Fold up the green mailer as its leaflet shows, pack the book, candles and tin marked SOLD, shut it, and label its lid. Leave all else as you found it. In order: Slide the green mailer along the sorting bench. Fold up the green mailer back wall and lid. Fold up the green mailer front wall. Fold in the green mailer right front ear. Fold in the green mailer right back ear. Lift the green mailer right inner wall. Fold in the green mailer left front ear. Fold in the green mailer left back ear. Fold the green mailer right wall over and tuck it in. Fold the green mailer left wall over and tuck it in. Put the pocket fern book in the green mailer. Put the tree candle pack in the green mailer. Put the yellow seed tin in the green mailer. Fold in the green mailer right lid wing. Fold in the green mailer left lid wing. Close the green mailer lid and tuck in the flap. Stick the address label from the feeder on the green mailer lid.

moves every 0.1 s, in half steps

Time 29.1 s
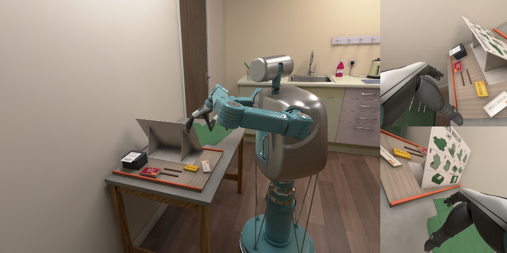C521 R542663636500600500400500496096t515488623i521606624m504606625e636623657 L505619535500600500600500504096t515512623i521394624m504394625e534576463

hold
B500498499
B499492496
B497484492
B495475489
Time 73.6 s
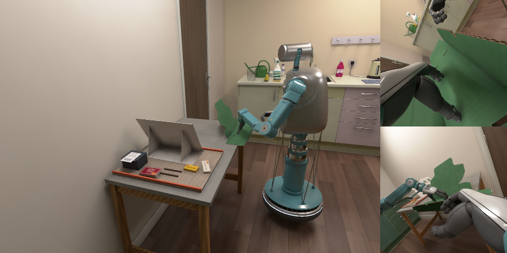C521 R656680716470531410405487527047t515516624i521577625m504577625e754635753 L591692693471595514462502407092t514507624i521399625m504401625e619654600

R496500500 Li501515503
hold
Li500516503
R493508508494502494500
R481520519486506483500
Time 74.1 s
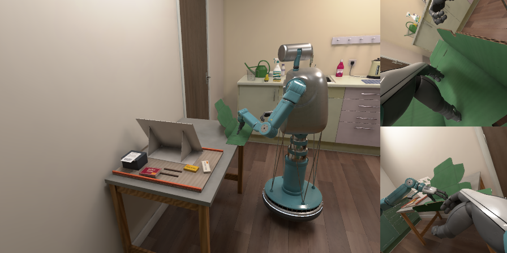C521 R655680716470530409405489527047t515516624i521577625m504577625e754636754 L591692693471595514462502407092t514507624i521400625m504401625e619654600

R464524526485506481500e472518515 Lt508485502i501516502
R446516527492504489500e460528515
R434506522495502496500 Li501516502
R427502516
R428502502m500501500 Li501516502
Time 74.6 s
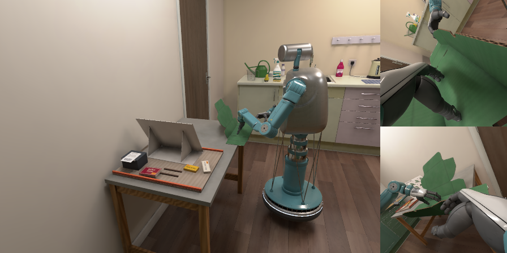C521 R641684721470525408405500531046t515516624i521577625m504577625e742642758 L591692694471595514462502407091t515507624i521400625m504401625e619654600

R434500483
R445502466
R459502449
R474500452 Lt507485502
R487500475i501502501
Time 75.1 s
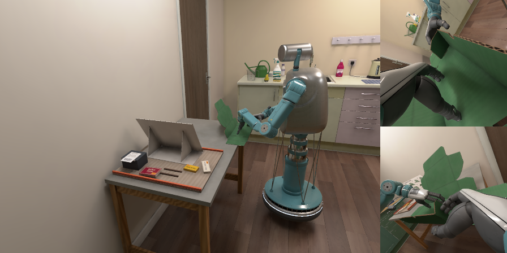C521 R629683712470525408405500531047t515516624i521577625m504577625e732648759 L591692694471595514462502407090t515506624i521401625m504401625e619654600

hold
Ri500499500
Ri500499500
hold
Rt500503500i500497500
R491502496500496500500t500509500i500491500 Li501514502
R484502491500494500500t500512500i500487500
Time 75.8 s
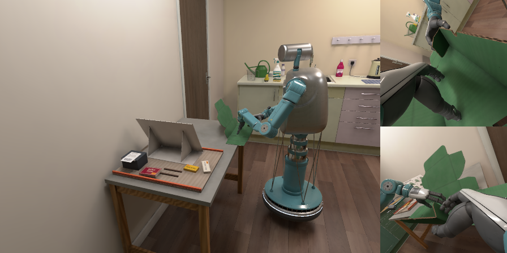C521 R628684711471526408405499530042t515519625i521574626m504578625e731648759 L591692694471595514462502407090t515506624i521401625m504401625e619654600

R480502488499492498500t500512500i500492500 Lt508485502
R480502488499492498500t500503499i500499499m500498500e469500519
R480500488500492500500t501501499i500501499e470500516
R480500488502492499500t501506498i500495498m500492499e471502509
R480500488502492499500t501509498i499493499e473504505
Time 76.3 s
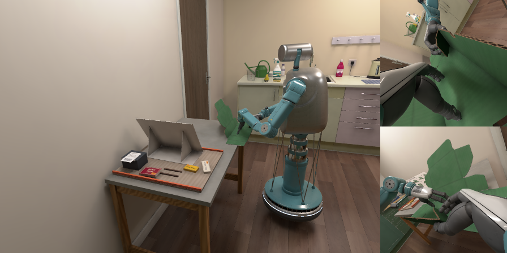C521 R624684708478526406403500523030t515526624i521566624m504575625e724649762 L591692694471595514462502407090t515506624i521401625m504401625e619654600

R480502488500492500500t501509498m500494499e473506505 L499530494
R480502488500492500500t501508498m500497500
R480500488500492500500t501508498i500497499m500497500
R486500494t501508498i500497499
Rt501509498i500496499m500497499
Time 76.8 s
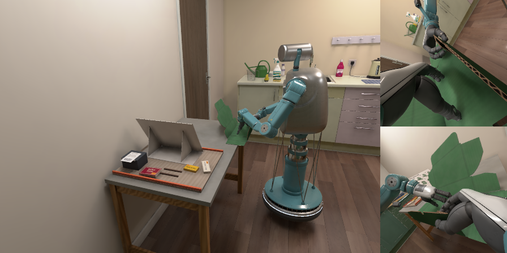C521 R620684705484526405401500516015t515533622i520559623m504567624e717650763 L591692694471595514462502407090t515506624i521401625m504401625e619654600

R496502500t501509498i500496499
Rt500509498i500495499m500497500 Li501513502
R497502504t500507498m500498500
R511500528t500502499i500498499m500500501
R525502559t500499500i500501500m500502500
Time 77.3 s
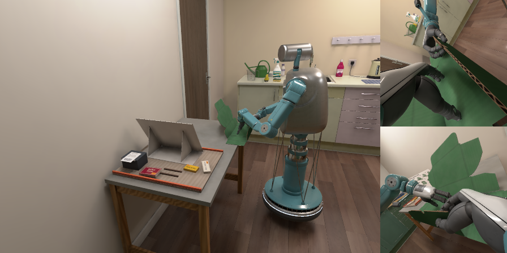C521 R621684707484526405401500516011t516535622i521558624m504564624e718650763 L591692694471595514462502407090t515506624i521401625m504401625e619654600

R534502580t500498500i500502500m500503500
R533502582t500498500i500503500m500504500
R514502581499508498500t500498500i500503500m500504500
R492504582497516495500t500491501i500510501m500507501e506484515
R473504585496522493500t500486502i500514502m500510501
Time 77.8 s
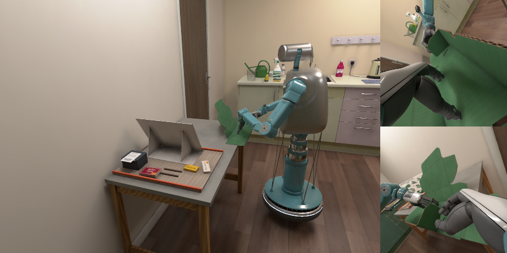C521 R626684728479526406403501522021t516531623i521563624m504570624e725645766 L591692694471595514462502407090t515506624i521401625m504401625e619654600

R458502586498524492500t500487502i500513502m500507501 Lt507486502
R444502578501524493500t500491501 Lt507487502
R435502569502520495500
R428502561502518495500i500502500
R423502560502518495500
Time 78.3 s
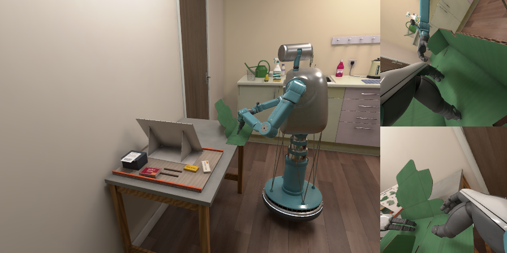C521 R610684748462527412409507541044t515517625i521576626m504577625e716645769 L591692694471595514462502407090t515506624i521401625m504401625e619654600

R422502553503516496500t500499500
R420502545503510496500e429500507
R420502536501506497500e420496502
R419502527e416498495
R429502499
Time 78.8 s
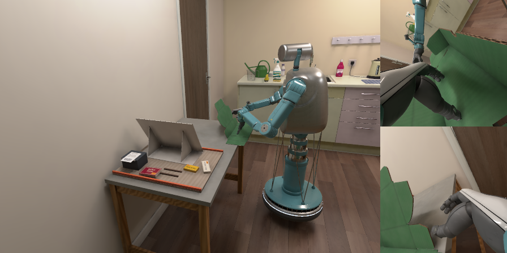C521 R589684759456529415413508548046t515517625i521577626m504577625e696646769 L591692694471595514462502407090t515506624i521401625m504401625e619654600

R443504469 Li501512502
R466502454
R491502450
R520502448
R541504449
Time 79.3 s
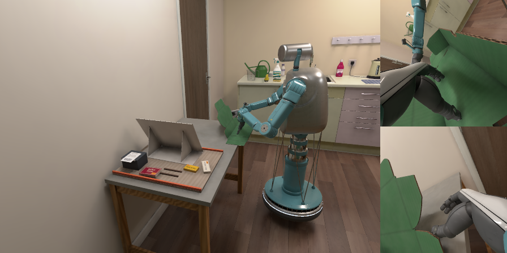C521 R583684748456529415413508548045t516517625i521577626m504577625e693647767 L591692694471595514462502407090t515506624i521401626m504401625e619654600

R538502443t499499500
R519502438
R496502434
R480502438
R480500454t502496500
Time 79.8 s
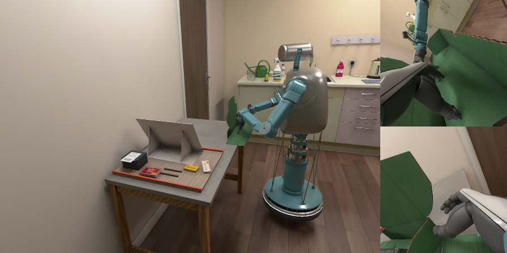C521 R587684733456529415413508548045t513517624i521577626m504577625e698648766 L591692694471595514462502407090t515506624i521401626m504401625e619654600

R487502480
Rt502498500
hold
Li502511502
hold
Rt501500501
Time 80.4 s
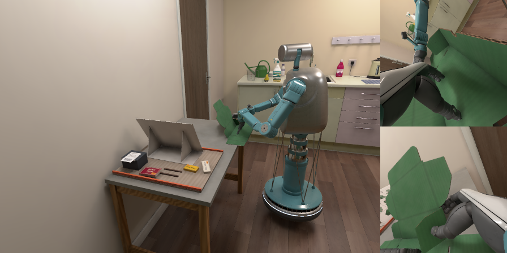C521 R586684730456529415413508548047t516515624i521577626m504577625e697649766 L591692694471595514462502407090t515506624i521401626m504401625e619654600

hold
R498504501t500501500 Li501511502
Rt500501500e497496504
Lt506487502
R496502502
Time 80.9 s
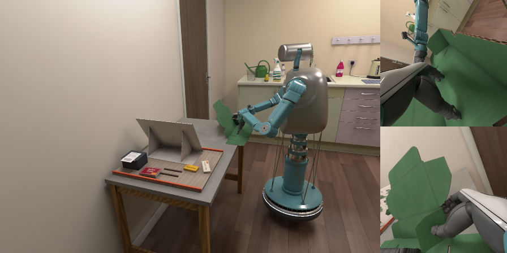C521 R586684730456529415413508548047t516516625i521577626m504577625e697648766 L591692694471595514463502407090t515506624i521401626m504401625e619654600

R496502497t499500500i500495500m500496500 Li501510501
R499502489499504498500i500489500m500490500
R501502481499506498500i500487500m500488500
R502502478499506498500t500502500i500497500m500498500
R500502479499506498500t500508499i500500499m500503500
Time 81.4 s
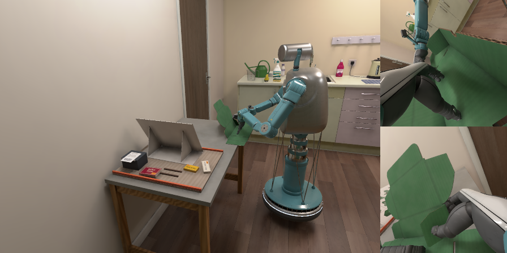C521 R587684726453529417415509552036t515517625i521568626m504568625e697647768 L591692694471595514463502407090t515506624i521401625m504401625e619654601

R500502479498506496500
R501502477498506496500t501508499i500495498m500499499 Li501510502
R500500479498506496500t501506499i500493498m500497499
R502500478499506498500i500493499
R502502478499506498500t500505499i500494499m500497499
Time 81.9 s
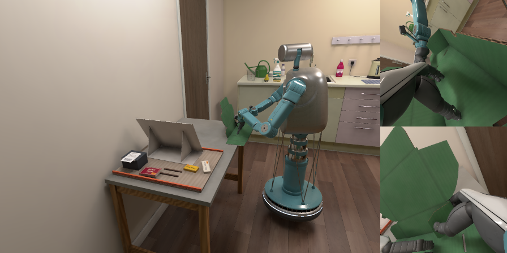C521 R588684721448529419418512557025t515526623i521565624m504568624e694643771 L591692694471595514463502407090t515506624i521401625m504401625e619654600

R506504490498504496500t500505500i500494499m500497500
R514502517499502498500t500505500i500494499m500497500
R522502545499502498500t501506499i500493498m500497500
R526502565t501507498i500492498m500496499
R529500575500500500500i500492498
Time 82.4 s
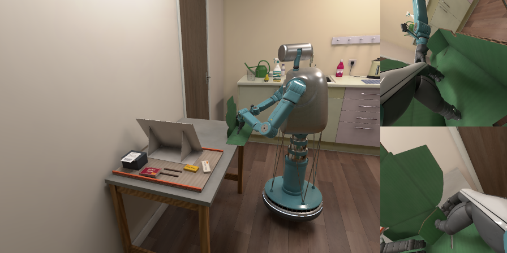C521 R592684728447529420420514558015t516532623i521560624m504564624e700642773 L591692694471595514463502407090t515505624i521401625m504401625e619654600

R533500578t500504500m500497500
R534496577t500505499i500498500
R537492573t500506499i500499500m500497500
R531490558t499493502i500508503m500503501
R514494531t499492503i500508503m500502502 Li502510502
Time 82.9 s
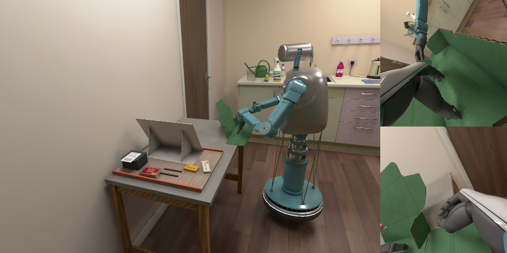C521 R601682747447529420420513558005t516538622i521555623m504561624e714644771 L591692694471595514462502407090t515505624i521401625m504401625e619654600

Rm500502501
hold
Ri500501500
R498502501 L498502501500500500500
hold
hold
